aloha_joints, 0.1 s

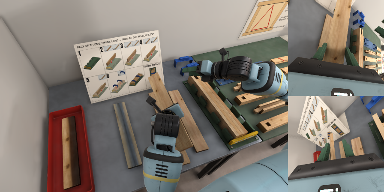R joints 57 17 -55 107 18 -67 -97, 547 16 204, 71 43 -55, -1 -79 -62, 40. L joints 14 20 -14 129 27 -74 35, 436 156 123, 63 -40 -66, -6 -88 48, 57. Torso joints 494. Base. Camera 97 390 699, 60 -22 -77, -33 -94 1
[0.241, 0.346, -0.252, 2.251, 0.463, -1.288, 0.617, 0.52, 0.993, 0.304, -0.961, 1.862, 0.305, -1.162, -1.698, 0.37, 0.494, 0.000, 0.000, 0.000]

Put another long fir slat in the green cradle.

[0.242, 0.264, -0.249, 2.227, 0.497, -1.230, 0.663, 0.43, 0.992, 0.304, -0.961, 1.863, 0.306, -1.162, -1.698, 0.37, 0.494, 0.000, 0.000, 0.000]
